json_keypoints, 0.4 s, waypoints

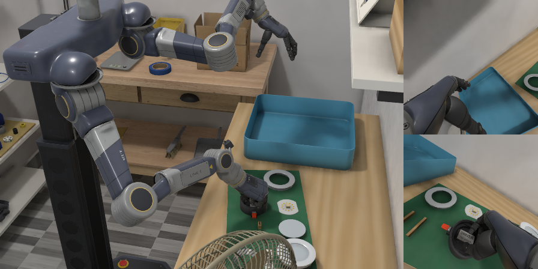R 508 -11 856, -6 22 -97, 98 17 -2, 10, tips 15 30 124, 15 65 125, 7 43 67, -10 42 60, -22 40 55. L 513 400 1181, 0 0 -100, -100 0 0, 96, tips 15 12 123, 21 -106 124, 4 -106 125, -13 -107 122, -28 -104 102. Base. Camera 650 -1193 1839, -21 82 -52, 97 23 -2
{"right": {"points": [515.3, -37.7, 972.4, 493.2, -13.4, 856.0, 522.4, -8.3, 855.3], "thumb": [14.8, 29.6, 124.3], "index": [14.9, 65.2, 125.1], "middle": [6.6, 43.3, 67.5], "ring": [-10.1, 41.7, 60.2], "little": [-21.6, 40.4, 54.7]}, "left": {"points": [512.9, 399.7, 1300.8, 454.6, 399.7, 1180.9, 570.6, 399.8, 1180.7], "thumb": [15.1, 12.0, 123.1], "index": [21.1, -105.7, 124.2], "middle": [4.0, -106.2, 125.3], "ring": [-12.5, -106.9, 121.5], "little": [-28.1, -104.4, 102.2]}, "base": [0.0, 0.0, 0.000]}

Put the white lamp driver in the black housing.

{"right": {"points": [515.2, -37.8, 970.0, 491.4, -13.8, 853.6, 524.1, -8.1, 852.9], "thumb": [14.8, 27.2, 124.7], "index": [14.9, 67.2, 125.3], "middle": [6.5, 43.6, 67.2], "ring": [-9.8, 41.7, 59.7], "little": [-21.1, 40.4, 54.3]}, "left": {"points": [512.8, 399.7, 1301.0, 454.6, 399.7, 1181.1, 570.6, 399.7, 1180.8]}, "base": [0.1, 0.0, 0.000]}
